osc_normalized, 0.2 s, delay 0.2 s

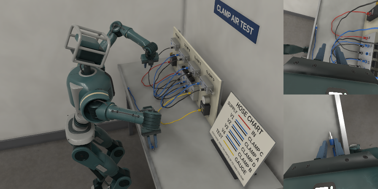R 333 -272 15, 1 -50 -87, -100 -2 1, 24. L 434 219 276, 1 51 -86, 100 -1 0, 32. Base. Camera 41 -1427 1228, 16 80 -58, 97 -23 -4

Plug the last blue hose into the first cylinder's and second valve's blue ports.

[0.002, -0.002, 0.003, 0.000, 0.000, 0.000, 1.00, 0.000, 0.000, 0.000, 0.000, 0.000, 0.000, 0.41, 0.000, 0.000, 0.000]
